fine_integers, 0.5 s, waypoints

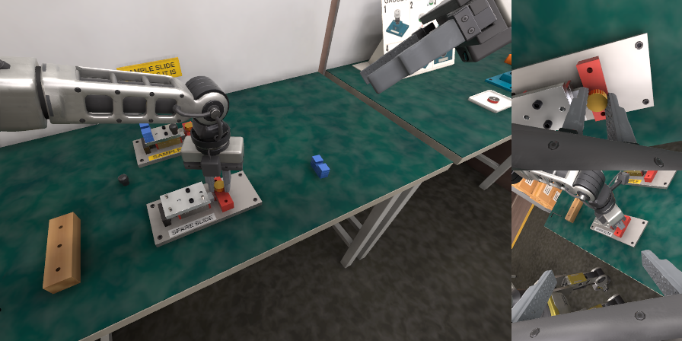R 386 -179 1152, 6 74 -67, 84 -40 -36, 110. L 469 39 873, 0 0 -100, -13 -99 0, 23. Base. Camera 119 -8 1284, 68 -7 -73, -10 -100 0
38633,-17880,115226,-20962,-11186,-5689,11000,46947,3890,87319,-31340,2052,-17,2312,0,0,0

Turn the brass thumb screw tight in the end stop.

38661,-17888,115211,-20963,-11183,-5686,11000,47048,3882,87319,-25330,18588,-6,14,-17,-1,1
